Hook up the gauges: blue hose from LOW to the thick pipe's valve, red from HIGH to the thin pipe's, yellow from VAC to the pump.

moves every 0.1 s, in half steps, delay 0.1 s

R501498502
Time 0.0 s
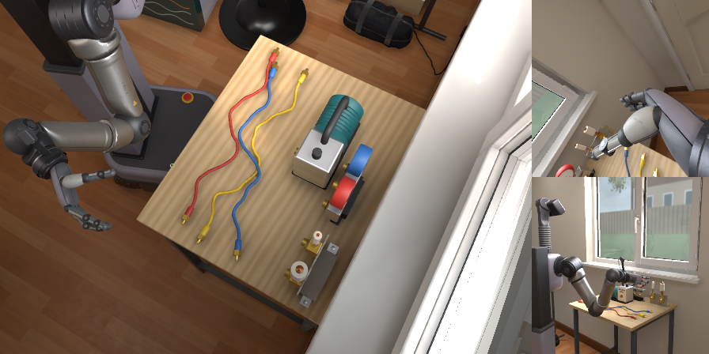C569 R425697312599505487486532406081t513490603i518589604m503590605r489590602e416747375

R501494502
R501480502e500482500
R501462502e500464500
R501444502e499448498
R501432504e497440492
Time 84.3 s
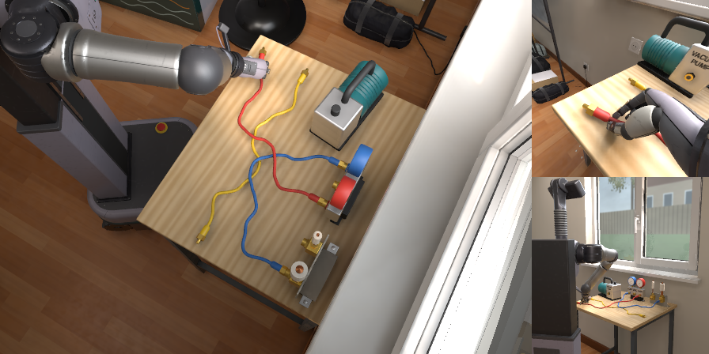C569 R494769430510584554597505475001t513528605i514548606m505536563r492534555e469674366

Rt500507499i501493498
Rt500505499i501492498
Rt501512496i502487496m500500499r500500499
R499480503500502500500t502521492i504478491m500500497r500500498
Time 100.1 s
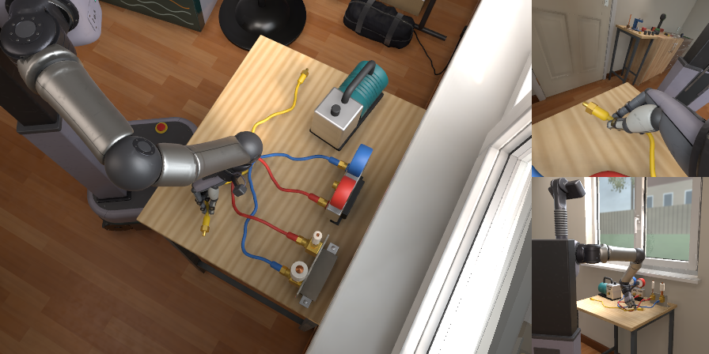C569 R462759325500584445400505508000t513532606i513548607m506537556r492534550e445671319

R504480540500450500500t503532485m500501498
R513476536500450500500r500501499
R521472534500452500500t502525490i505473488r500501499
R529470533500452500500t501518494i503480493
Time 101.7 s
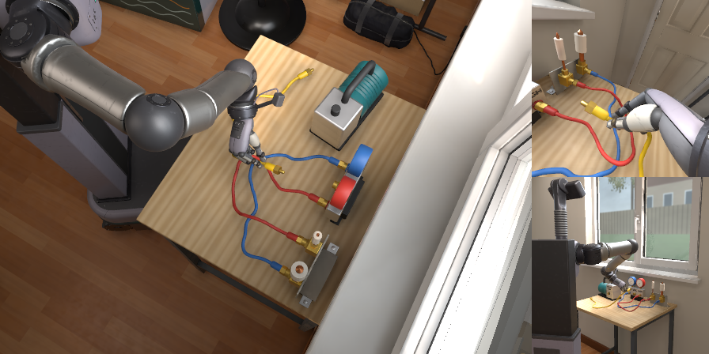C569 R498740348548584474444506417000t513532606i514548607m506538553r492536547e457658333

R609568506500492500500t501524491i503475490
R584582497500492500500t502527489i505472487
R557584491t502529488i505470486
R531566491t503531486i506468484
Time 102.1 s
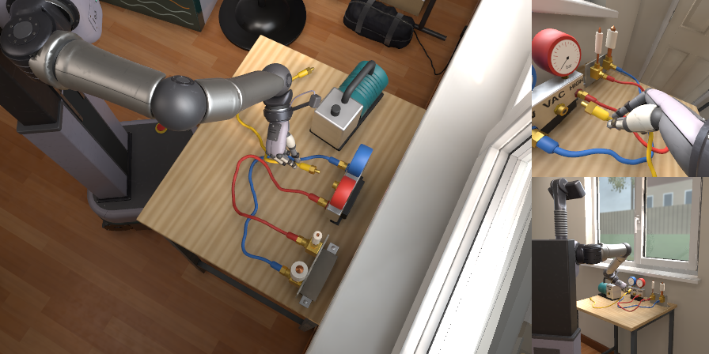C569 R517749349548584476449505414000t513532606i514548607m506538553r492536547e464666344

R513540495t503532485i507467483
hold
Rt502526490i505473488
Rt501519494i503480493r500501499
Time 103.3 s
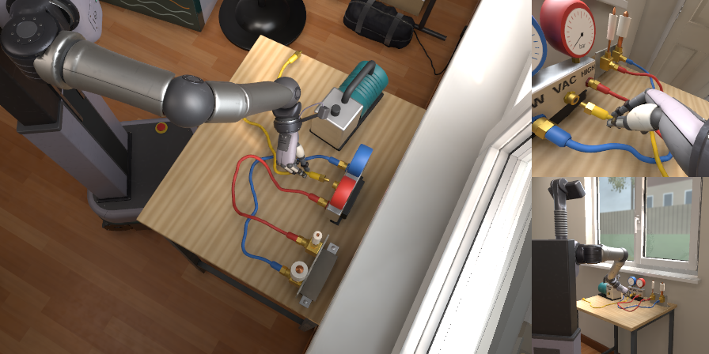C569 R521758348549584477450505414000t514533606i516550607m506538553r492537546e465672348

hold
R500502496
R502504490
R506504489
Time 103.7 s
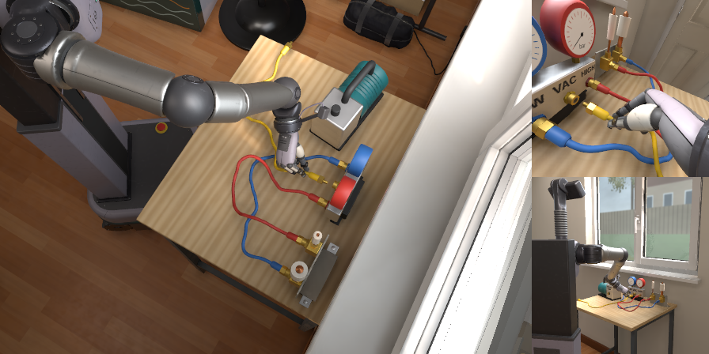C569 R521758348549584477450505414000t512533606i513549607m506538553r492537546e465672348

R509502490
R508500494
R509498496
R509496496
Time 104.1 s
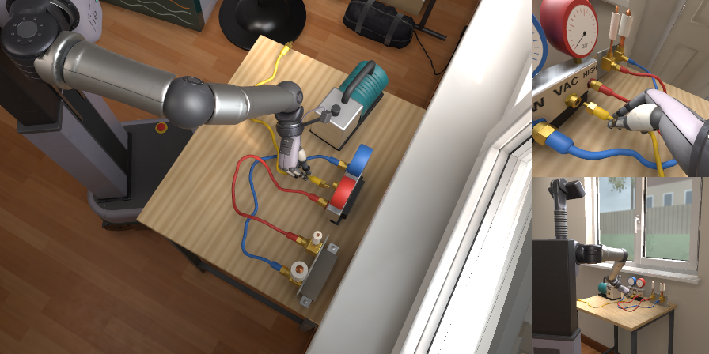C569 R523759345549584477450505414000t512533606i513549607m506538553r492537546e465673348

R507496497499500498500
R505494502495500489500
R506492508490500481500
R505488513485502474500
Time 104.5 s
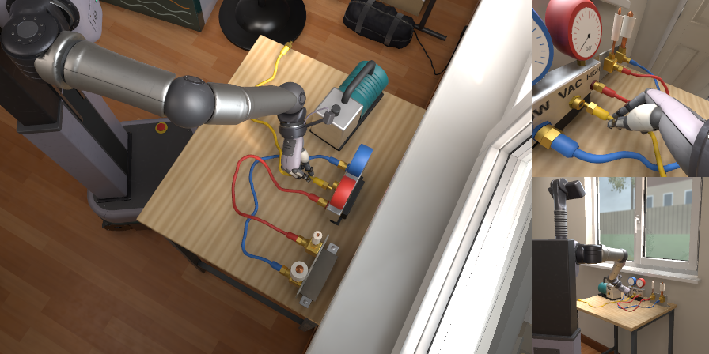C569 R524759345549584476450505414000t512533606i513549607m506538553r492537546e465674349

R507488512484502472500
R506492508484502472500
R504496505484500472500
hold
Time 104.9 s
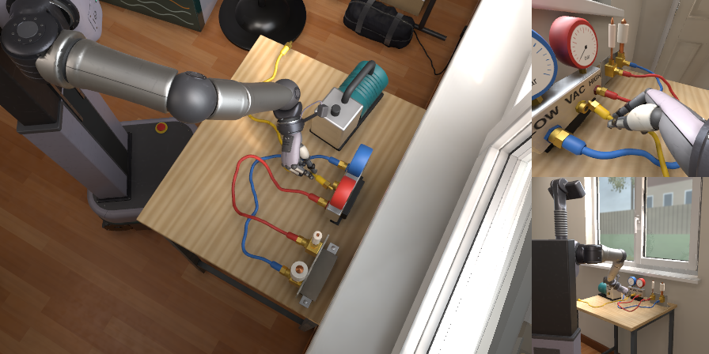C569 R526757346561573469450506414000t512533606i513549607m506538553r492537546e466674352

R500500500493500490500
hold
hold
hold
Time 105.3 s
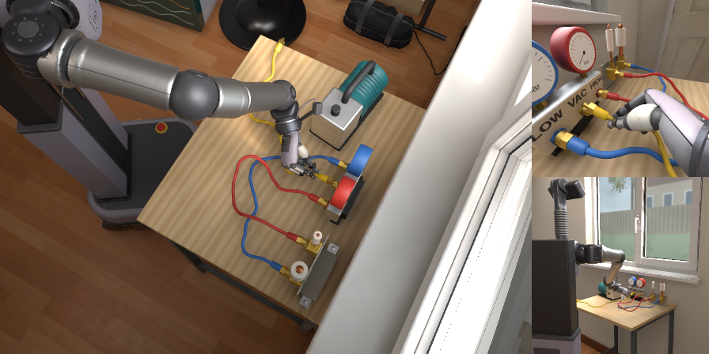C569 R527757346567566466450505413000t512533606i513549607m506538553r492537546e466676353

hold
R482498510
R468498518
R468498518
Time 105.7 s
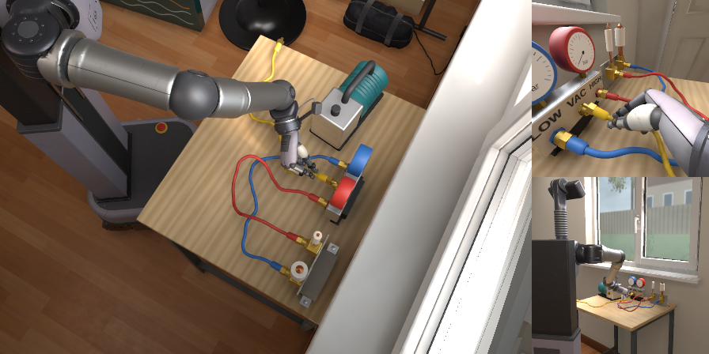C569 R525757347567566465450505413000t512533606i513549607m506538553r492537546e466676353

R479496513
hold
R497498503
hold
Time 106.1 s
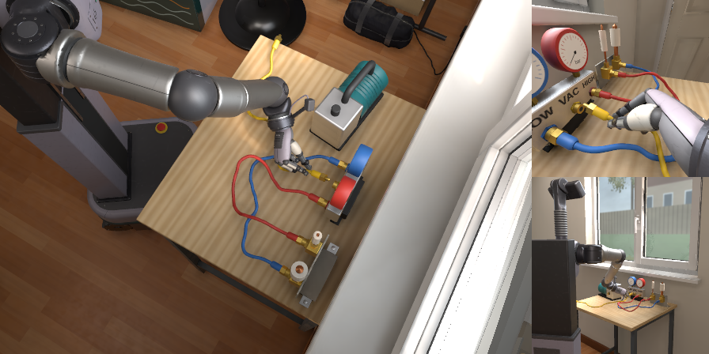C569 R522757348567566465450505413000t512533606i513549607m506538553r492537546e466674353

hold
hold
hold
R497498503
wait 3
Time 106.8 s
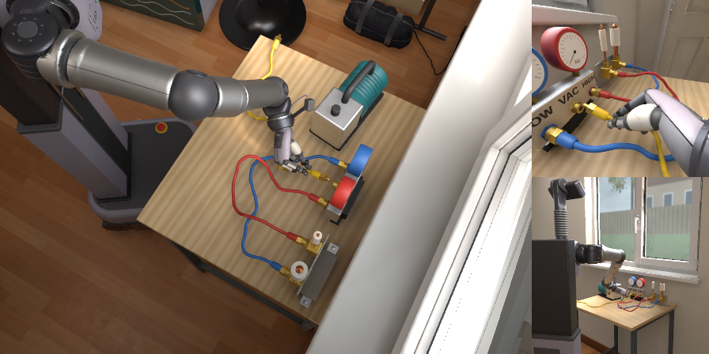C569 R522757348567566465450505413000t513533606i513549607m506538553r492537546e466675353

R499512503
R501526502
R501528502
hold
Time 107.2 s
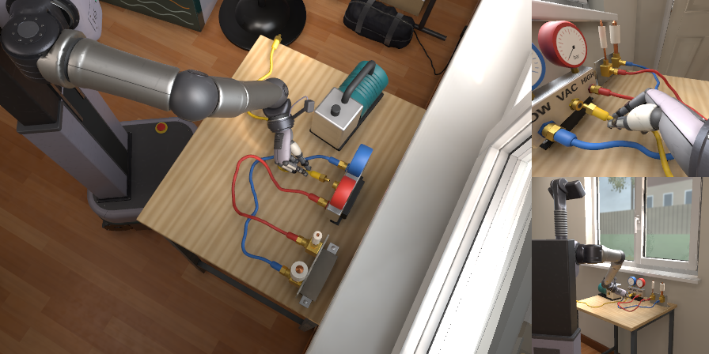C569 R522760349567566466450505413000t513533606i513549607m506538553r492537546e466676353

R498504501
hold
hold
hold
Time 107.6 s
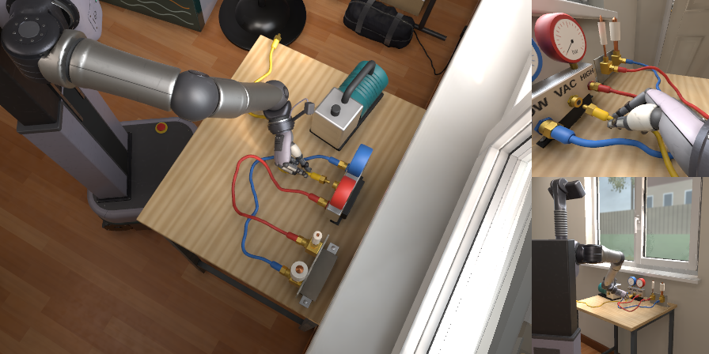C569 R522761348567566465450505413000t513533606i513549607m506538553r492537546e466678354

R502492499
R504488498
R507490495
R508494494
R508496494
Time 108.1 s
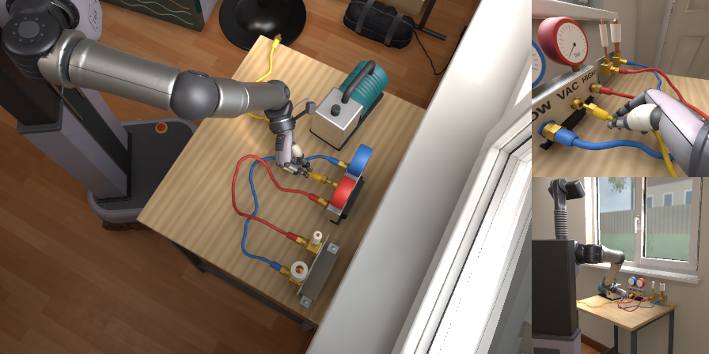C569 R523760348567566465450505413000t513533606i513549607m506538553r492537546e466677354

R509498496
R507498497
R507496497
R506490498
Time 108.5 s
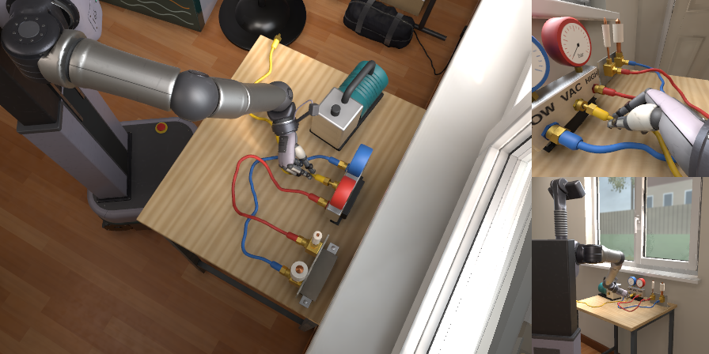C569 R525760347567566466450505413000t513533606i513549607m506538553r492537546e466677354

R507480495
R508478494499500498500t501521492i504477491r500500501
R511482491t502524491i505474489
R511488491t502526489i505472487
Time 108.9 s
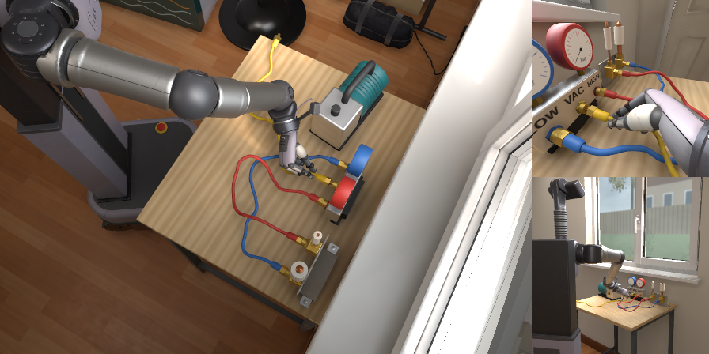C569 R525758347567566466450506413000t513533606i513549607m506538553r492537547e466676354

Rt503528488i506469486
Rt503530486i507466483
Rt503531485
hold
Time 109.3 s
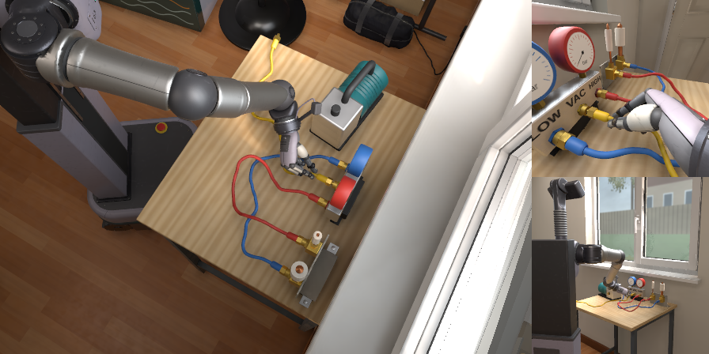C569 R526757346567566466450506413000t513533606i513549607m506538553r492537547e466676353

hold
R512498493t506541476i510457472
R519498490t506544472i511455468
R523500488t506545472
R527500486i511454467
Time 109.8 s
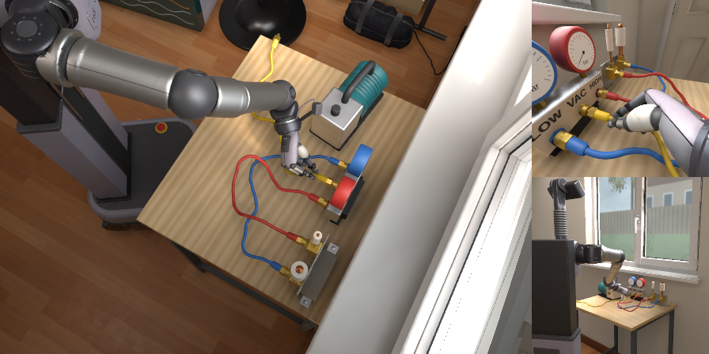C569 R526757346567566466450505413000t513534606i513550607m506538553r492537547e466676353

R528500484
R528500484
hold
R522502486
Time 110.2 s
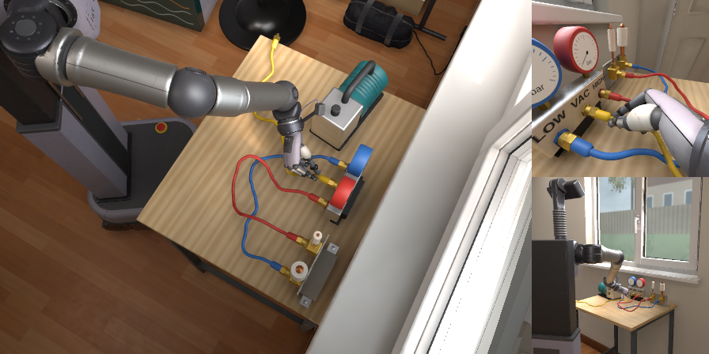C569 R528757345567566466450505414000t513535606i513551607m506538553r492537547e467677354

R521500487
hold
hold
R514500492t505540476i510455471
R507498495t505537479i510457475
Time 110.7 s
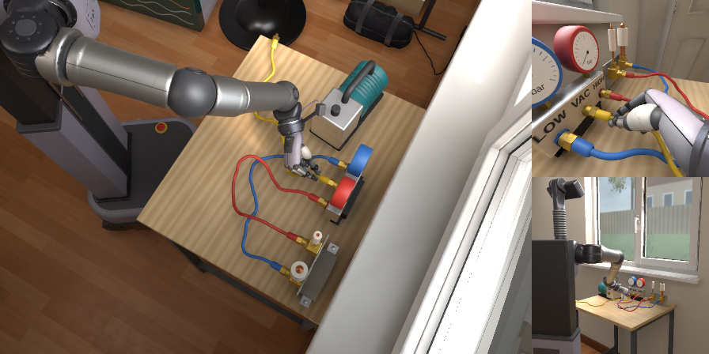C569 R528757345567566466450505414000t513535606i513551607m506538553r492537547e467677354

R502498499t505535481i509459477
R498498501t504534482i508460478
R496498502t504533483i508462479
R495498504t504533484i508463480
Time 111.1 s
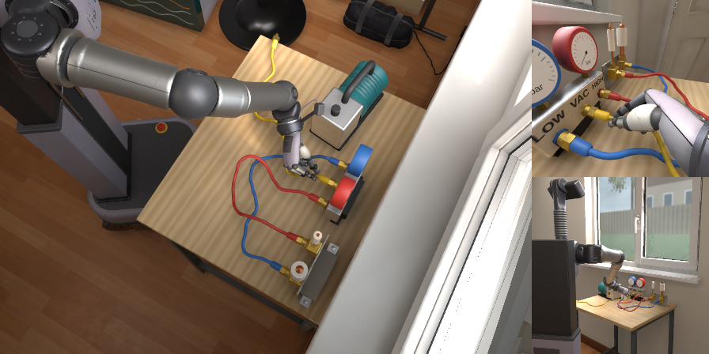C569 R527757346567566466450505413000t513534606i513550607m506538553r492537547e467676354

Rt504532484i508463481
Rt503532485
Rt502525490i505470487r500500499
Rt501518494i504478492
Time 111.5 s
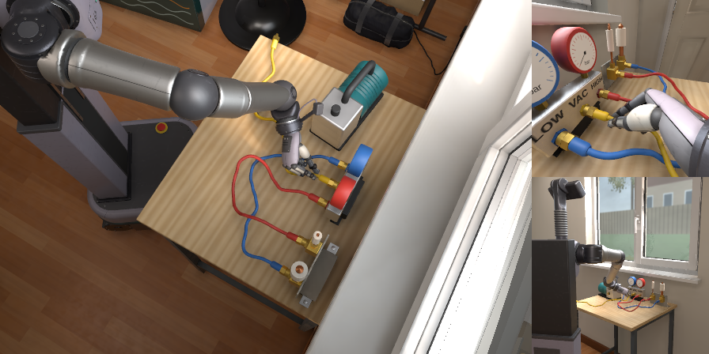C569 R527757346567565465450506414000t513534606i513550607m506538553r492537547e467676354

hold
hold
Rt501519493i504477491
Rt501514495i503481494m500500501r500499502
Rt500501498i501494497m500499504r500499504
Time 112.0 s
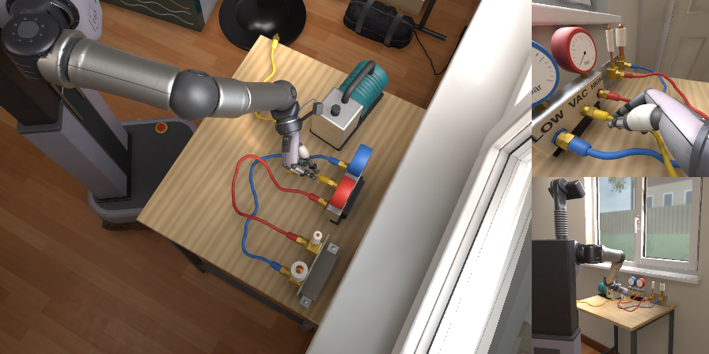C569 R527757346567565465450506413000t513533606i513550607m506538553r492537546e467676354

Rt500489499i500507499m500497507r500498507
R497498503t500486498i500511498m500499507r500499506
Rt500485499i500511498r500499505
Rt500492499m499501503r500499503
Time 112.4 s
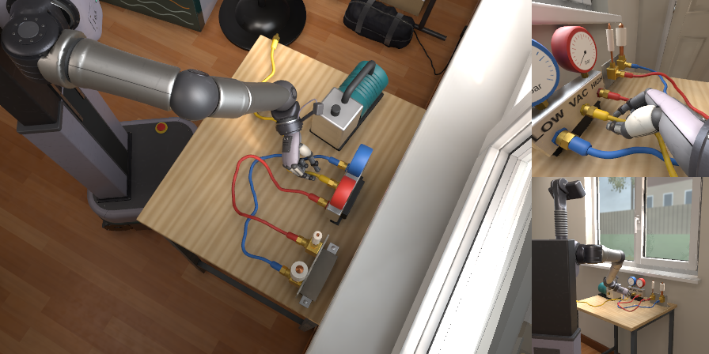C569 R527757346567565466450506413006t513526605i513554606m506536559r492535553e467676354

Rt500497500i500502500
hold
R489474509500496500500t500501500m500500501
R475444524501488502500e494454466
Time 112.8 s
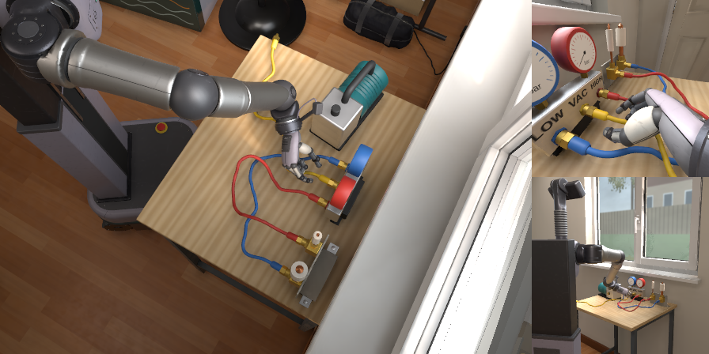C569 R527757346567565465450506413018t513518604i513561605m505537562r492534555e467676354

R466428543502476504500e491432458
R463436557502464506500e491436463
R466456569503456507500
R469474576502454510500
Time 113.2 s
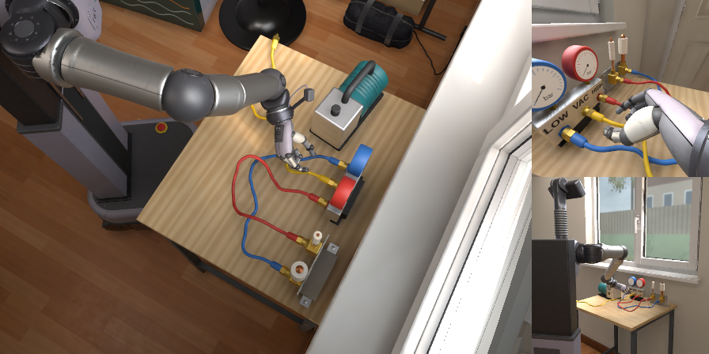C569 R523748352570567474460506409017t513519604i513561605m505536562r492534555e465667348

R472486582502452510500
R472492583501452508500
R475496585501452508500
R475500585499452509500
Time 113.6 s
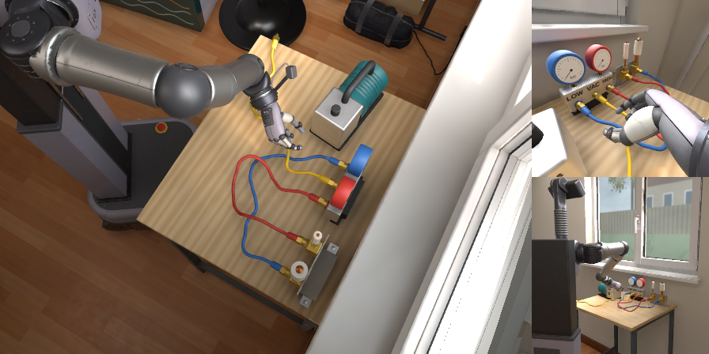C569 R518745365571571494486505401017t513519604i513561605m505536562r492534555e465661347

R477500584499452509500
R476502586499452509500
R478500586499452509500
R478500586498452510500
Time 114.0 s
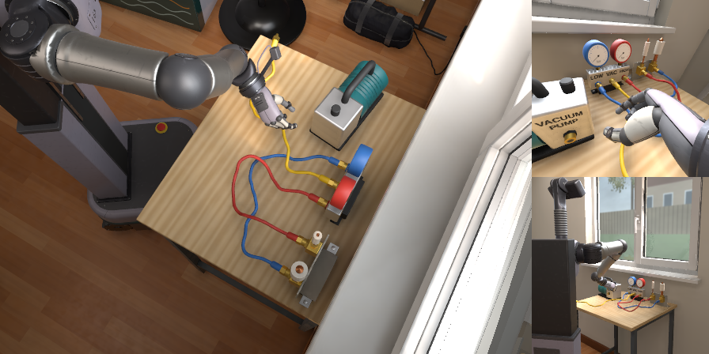C569 R514745379566574512513505401017t513519604i513561605m505536562r492534555e466659350

R477500584498452510500
R478500586497452508500
R478500586497452508500
R478500586495452509500e505494528
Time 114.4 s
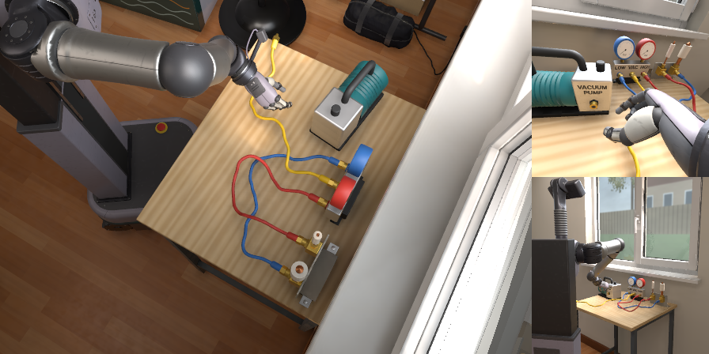C569 R511746392558577527536505407017t513519604i513561605m505536562r492534555e467657355

R478500586495452509500
R478500586494452507500
R479500587494450507500
R479502587494452507500
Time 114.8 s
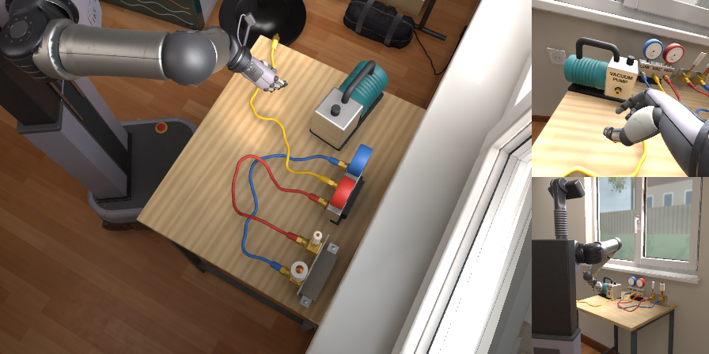C569 R506746408543581540562505422017t513519604i513561605m505536562r492534555e468655360

R479504587493452505500
R480508587493452505500
R481516584493452505500
R484528581493452505500
